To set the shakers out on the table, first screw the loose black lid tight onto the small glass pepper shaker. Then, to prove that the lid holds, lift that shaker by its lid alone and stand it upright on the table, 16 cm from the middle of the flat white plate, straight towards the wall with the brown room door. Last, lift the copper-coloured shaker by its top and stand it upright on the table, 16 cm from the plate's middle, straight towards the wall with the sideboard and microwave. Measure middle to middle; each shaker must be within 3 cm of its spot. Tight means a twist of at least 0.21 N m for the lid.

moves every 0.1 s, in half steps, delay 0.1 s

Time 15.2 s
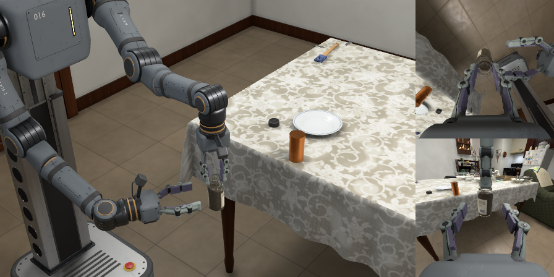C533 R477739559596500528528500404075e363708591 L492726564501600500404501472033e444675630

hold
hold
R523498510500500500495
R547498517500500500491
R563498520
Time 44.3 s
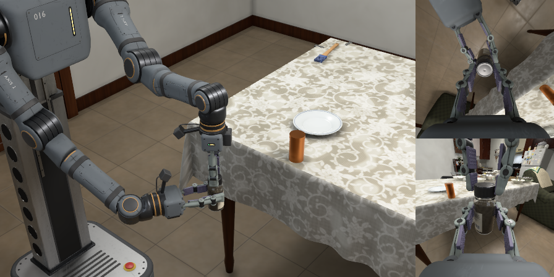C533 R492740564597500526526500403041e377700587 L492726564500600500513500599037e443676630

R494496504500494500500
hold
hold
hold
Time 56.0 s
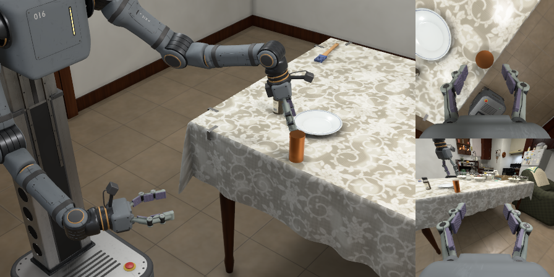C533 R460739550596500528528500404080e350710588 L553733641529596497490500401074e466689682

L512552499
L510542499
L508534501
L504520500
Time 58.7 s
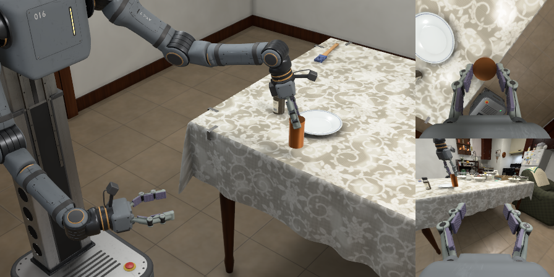C533 R460739550596500528528500404080e350710588 L556731645530595497491500400049e467688684

L490518580500482500500
L492540556
L494548534
L493536514
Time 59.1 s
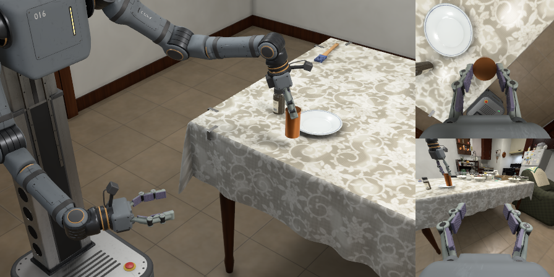C533 R460738550596500528528500404080e350710587 L555734659530595500502500400049e465689696

hold
hold
L496496500
hold
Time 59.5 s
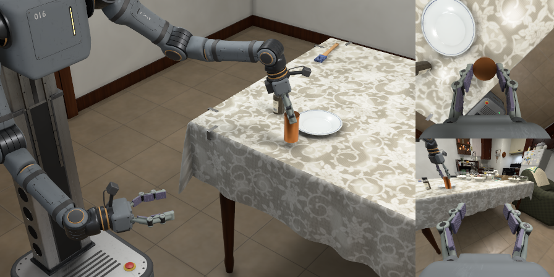C533 R460739550596500528528500404080e350710587 L555738660530595501502500400049e465689696

L498498500
L498510500
L498524502500498502500
L498532502
L498528502500500500525
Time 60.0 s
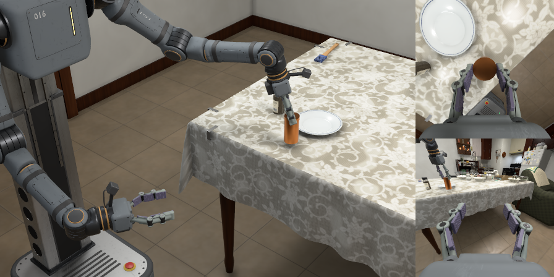C533 R460739550596500528528500404080e350710588 L555740660530596501502500400049e465690696

hold
L496504500
hold
hold
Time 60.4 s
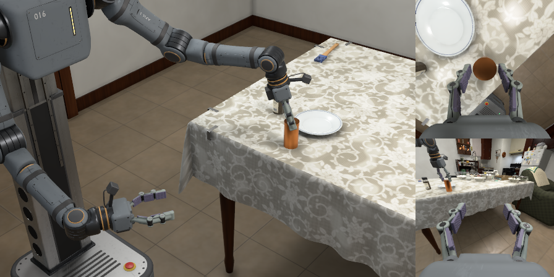C533 R460739550596500528528500404080e350710588 L555744660529596501502500400065e464690695

hold
hold
hold
L492472501
L486444501
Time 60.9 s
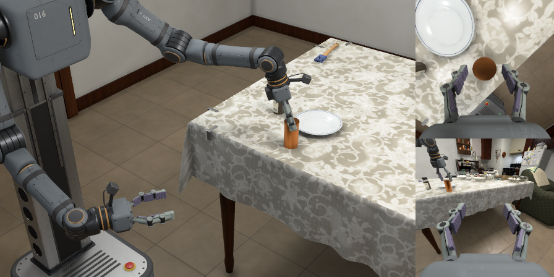C533 R460739550596500528528500404080e350710587 L555744660529596501502500400074e464690694

L482418501
L480408501500500500519
L480404501
L482406499500500502532
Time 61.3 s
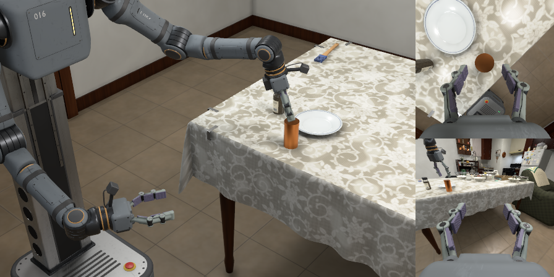C533 R460738550596500528528500404080e350710588 L553733660530595501502500400074e465689699

L484414501
L484428499
L488452501
L492474499
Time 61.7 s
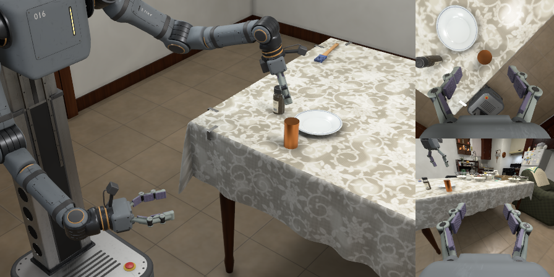C533 R460739550596500528528500404080e350710587 L550718660529596501502500400101e467685702

hold
hold
hold
hold
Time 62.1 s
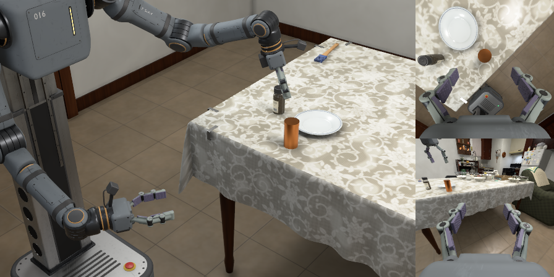C533 R460739550596500528528500404080e350710587 L550716660529596501502500400106e467684702

hold
hold
hold
hold
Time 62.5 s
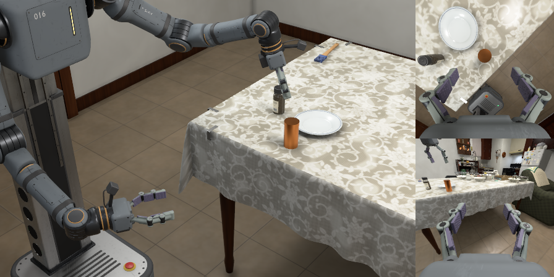C533 R460739550596500528528500404080e350710588 L550716660529596501502500400106e467684702

hold
hold
hold
hold
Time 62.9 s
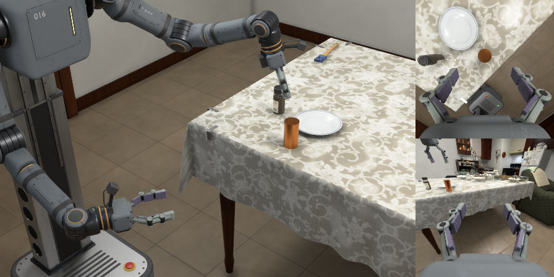C533 R460739550596500528528500404080e350710588 L550716660529596501502500400106e467684702

done
